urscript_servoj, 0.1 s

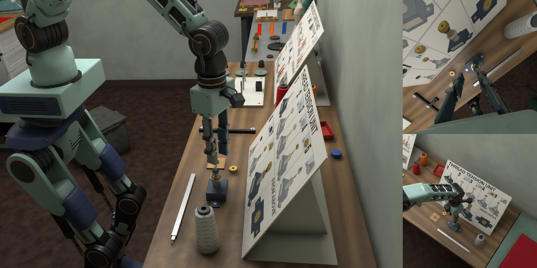R joints 23 43 5 91 -5 47 8, 547 -182 121, 0 0 -100, -41 -91 0, 36. Torso joints 401. Base. Camera 723 -957 654, -23 83 -52, 97 21 -8
servoj([0.3985, 0.7490, 0.0864, 1.5807, -0.0806, 0.8120, 0.1452])
rq_move(188)
set_torso([0.401])
set_base([0.000, 0.000, 0.0000])

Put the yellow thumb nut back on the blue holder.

servoj([0.3196, 0.7516, 0.0833, 1.5826, -0.0785, 0.8098, 0.2196])
